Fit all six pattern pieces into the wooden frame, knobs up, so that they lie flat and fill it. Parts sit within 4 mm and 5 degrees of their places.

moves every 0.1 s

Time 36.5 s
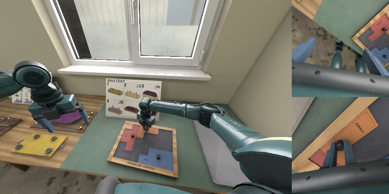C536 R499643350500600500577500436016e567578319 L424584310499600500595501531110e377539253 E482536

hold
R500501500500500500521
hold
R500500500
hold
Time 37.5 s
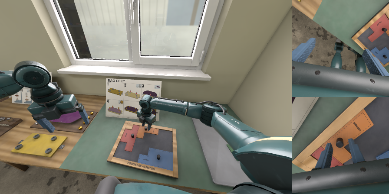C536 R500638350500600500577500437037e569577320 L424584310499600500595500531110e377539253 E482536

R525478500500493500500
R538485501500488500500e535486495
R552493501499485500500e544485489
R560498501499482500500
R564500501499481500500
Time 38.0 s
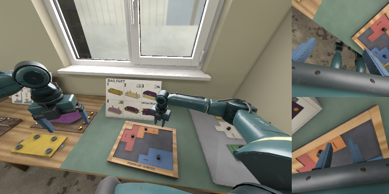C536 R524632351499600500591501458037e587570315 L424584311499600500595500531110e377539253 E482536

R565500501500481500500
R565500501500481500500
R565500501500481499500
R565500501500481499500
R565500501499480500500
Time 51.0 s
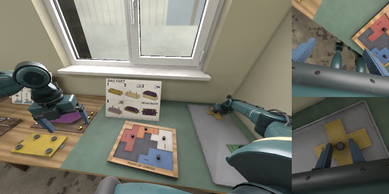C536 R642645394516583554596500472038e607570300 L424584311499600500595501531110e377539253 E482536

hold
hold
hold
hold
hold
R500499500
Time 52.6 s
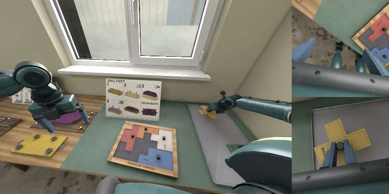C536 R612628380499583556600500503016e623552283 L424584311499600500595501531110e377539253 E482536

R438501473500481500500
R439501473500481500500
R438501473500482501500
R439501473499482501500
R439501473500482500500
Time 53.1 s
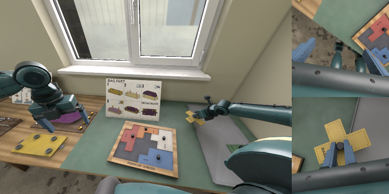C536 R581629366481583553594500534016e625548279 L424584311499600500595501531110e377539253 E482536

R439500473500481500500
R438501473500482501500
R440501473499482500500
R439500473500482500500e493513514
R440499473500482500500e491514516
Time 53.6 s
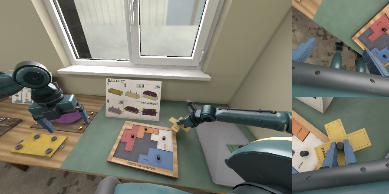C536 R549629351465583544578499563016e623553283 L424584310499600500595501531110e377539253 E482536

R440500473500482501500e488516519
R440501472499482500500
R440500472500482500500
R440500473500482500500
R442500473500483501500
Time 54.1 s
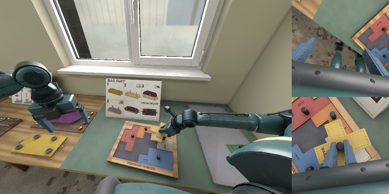C536 R518629337453583531554500584016e614563294 L424584311499600500595501531110e377539253 E482536

R446500476500484501500
R456504479500486500500
R465509484500489500500
R476517489500493500500
R486523493500496500500e487512506
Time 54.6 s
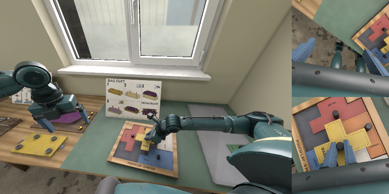C536 R499634328448583521536499593016e602574303 L424584310499600500595501531110e377539253 E482536

R494520496
R498512499
R500506500
hold
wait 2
R500500500
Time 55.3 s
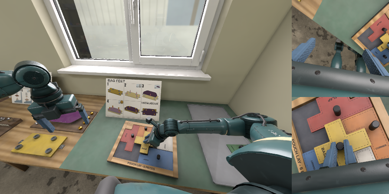C536 R498638327448583520536499593016e600577304 L424584311499600500595500531110e377539253 E482536

R500502499
R500505499
R500506500
R500506500
R500505500
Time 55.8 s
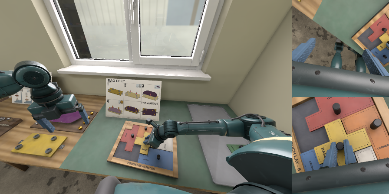C536 R498641327447583520536500593016e599578304 L424584310499600500595501531110e377539253 E482536

R501504500
R501503501
R501502501
R500502500
hold
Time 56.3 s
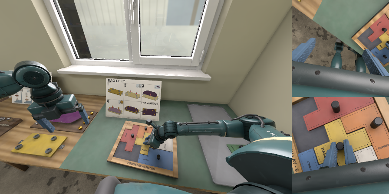C536 R498642328448583520536499593016e599578303 L424584310499600500595501531110e377539253 E482536

R500501500
hold
R501500500500500500500
hold
hold
R500500500500500500521
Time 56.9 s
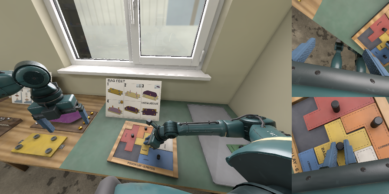C536 R499642327447583520536500593017e600578303 L424584310499600500595500531110e377539253 E482536

hold
hold
hold
hold
hold
R499497500
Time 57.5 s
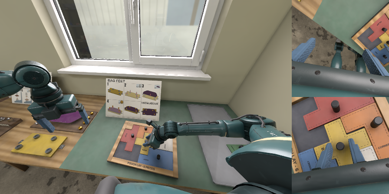C536 R499642327447583520536500593037e600578303 L424584310499600500595501531110e377539253 E482536

R499492500
R503484500
R509478500500501499500
R519478499499502498500
R531483499498503496500
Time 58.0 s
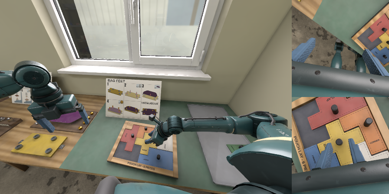C536 R502634327449583521537500593037e603573302 L424584310499600500595500531110e377539253 E482536

R545491498497504495500
R555496498497505494500
R562500497497505493500
R563500497497505493500
R564501496496506493500
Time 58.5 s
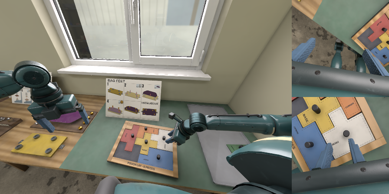C536 R534632326461590520546500589037e619558289 L424584310499600500595500531110e377539253 E482536

R564501496496506493500
R563500497496506493500
R563500497496506493500
R563500497495506493500
R564500496495505493500
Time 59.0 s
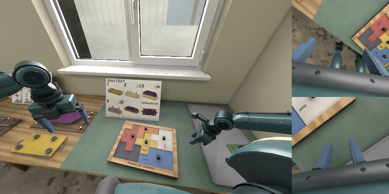C536 R563632325473595517554500584037e627542272 L424584311499600500595500531110e377539253 E482536

R564500497495505493500e505480475
R564500497495506493500
R563500497496506493500
R563502495495506493500
R563503496495506494500
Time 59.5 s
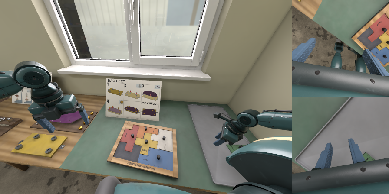C536 R600633323487599510563500577037e629533262 L424584311499600500595500531110e377539253 E482536

R564504497495506494500
R562505497495505494500
R559506497495505494500
R552506497495505495500
R543506497496504496500
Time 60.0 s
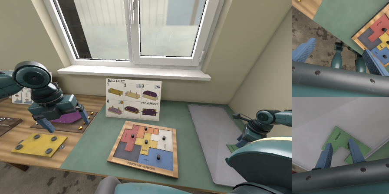C536 R630636322497600502570501571037e629532262 L424584310499600500595500531110e377539253 E482536

R531505498497503497500
R520503499499502497500
R511502500499501498500
hold
hold
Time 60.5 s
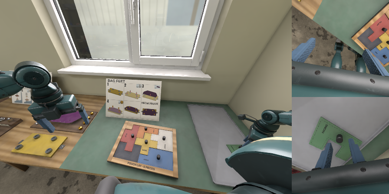C536 R638637321500600500572500569037e629534264 L424584310499600500595501531110e377539253 E482536

hold
R500503499
R500508499
R499517499
R499522499
R500519499
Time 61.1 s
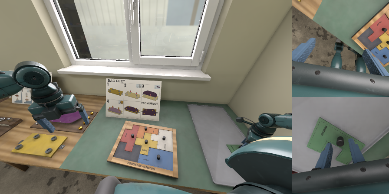C536 R637642321500600500572500569037e629536266 L424584311499600500595500531110e377539253 E482536

R500512500
hold
R500502500
hold
hold
R500500500501500500462
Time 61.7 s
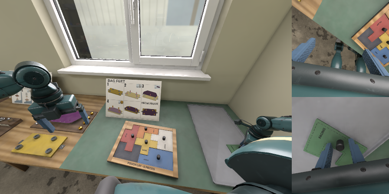C536 R637646321500600500572500569037e628538268 L424584311499600500595501531110e377539253 E482536

hold
hold
hold
hold
hold
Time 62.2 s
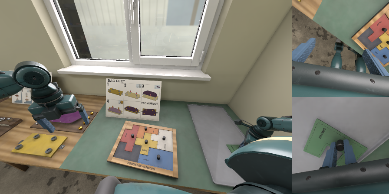C536 R637646321500600501572499569017e628538268 L424584310499600500595501531110e377539253 E482536

R500498500
R500491500499500500500
R499482500
R494470500500497500500e502489482
R486464499500493500500e501484479
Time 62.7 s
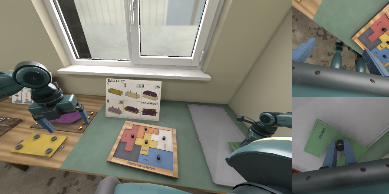C536 R636639321500600500571500571016e629535264 L424584310499600500595501531110e377539253 E482536

R474469499500487500500e500485483
R462480497499481500500e499489492
R450491497499474500500e500497496
R442498496500469501500e500501502
R437500497500467501500
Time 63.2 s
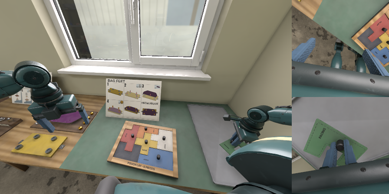C536 R612630319500600501534499594016e629531259 L424584311499600500595501531110e377539253 E482536

R436501497500467501500
R436501497500468500500
R437501496500468500500
R437500496499468500500
R437500496499468501500
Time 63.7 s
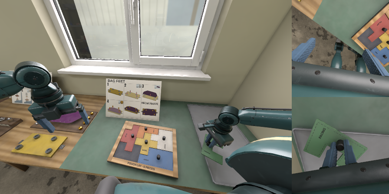C536 R582630317500600500482500598016e628538269 L424584311499600500595501531110e377539253 E482536

R436500496500468501500
R437501496500468501500
R437500496500468501500
R437500496500467500500
R437500496500467500500e463540546
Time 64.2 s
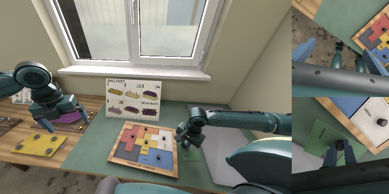C536 R546630314500600500426500567016e619558289 L424584310499600500595501531110e377539253 E482536

R437500497500468500500
R437500497500468501500
R437501496500468501500
R436500496500467501500
R436500496500467500500
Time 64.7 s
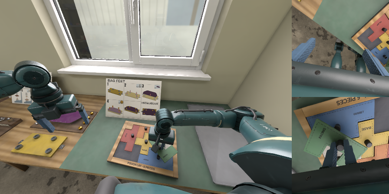C536 R513630312499600500401499514016e593574310 L424584310499600500595501531110e377539253 E482536

R437500496500468500500
R437500495500468501500
R439499496500469501500
R443500496500471501500
R452504497500476500500
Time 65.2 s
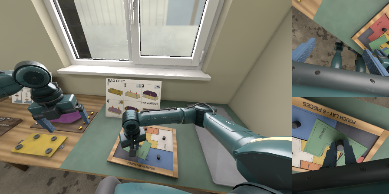C536 R483630310500600499408500460016e560578320 L424584310499600500595501531110e377539253 E482536

R463509498500481501500
R475517499500487501500
R485522499500492501500
R493520499
R498513500
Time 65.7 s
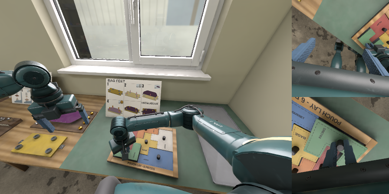C536 R473638310499600499417499445016e548581319 L424584310499600500595501531110e377539253 E482536

R500506500
hold
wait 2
R500501500
R500503500
R500505501
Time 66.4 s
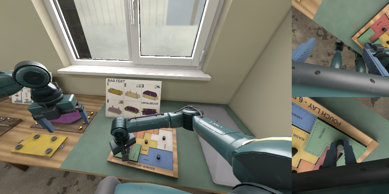C536 R473640309499600499416499445016e548582319 L424584310499600500595501531110e377539253 E482536

R500506501
R500506500
R500505500
R500505500
R500504500
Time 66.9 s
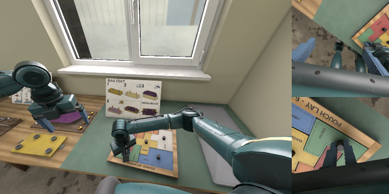C536 R473643310499600499416499445016e548583318 L424584310499600500595500531110e377539253 E482536

R500503500
hold
R500501500499500499500
hold
hold
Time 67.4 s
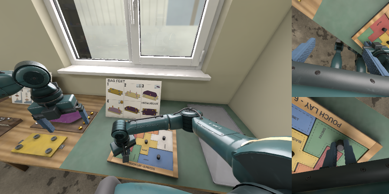C536 R473644310500600499417499445016e548583318 L424584311499600500595501531110e377539253 E482536

R500501500500500500521
hold
hold
hold
hold
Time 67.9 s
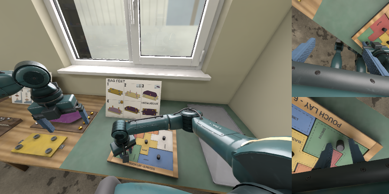C536 R473644310500600499417499445037e548583318 L424584310499600500595500531110e377539253 E482536

hold
R500496500
R500488500
R501476502
R504461507
R509453513
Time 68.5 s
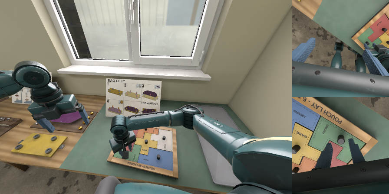C536 R473637310500600499416499445037e549579320 L424584310499600500595500531110e377539253 E482536

R515452521
R522458528
R529465538
R533473544
R533482545
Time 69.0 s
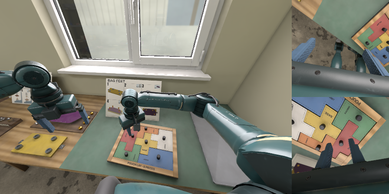C536 R486614327500600499417499445037e561568324 L424584311499600500595500531110e377539253 E482536

R529490538
R521495528
R512498516
R505500507
hold
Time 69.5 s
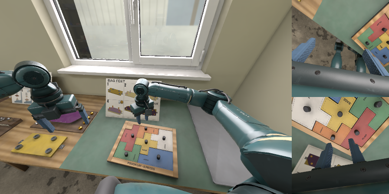C536 R495611340500600499417499445037e568565324 L424584310499600500595500531110e377539253 E482536

hold
R500500500
hold
hold
hold
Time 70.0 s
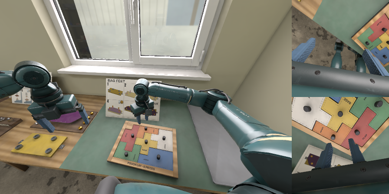C536 R495611340500600499417499445037e568565324 L424584310499600500595500531110e377539253 E482536

hold
hold
hold
hold
hold
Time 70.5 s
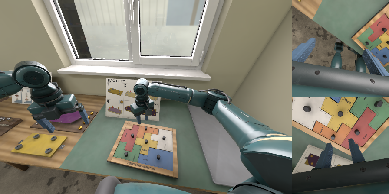C536 R495611340500600499417499445037e568565324 L424584311499600500595501531110e377539253 E482536

done
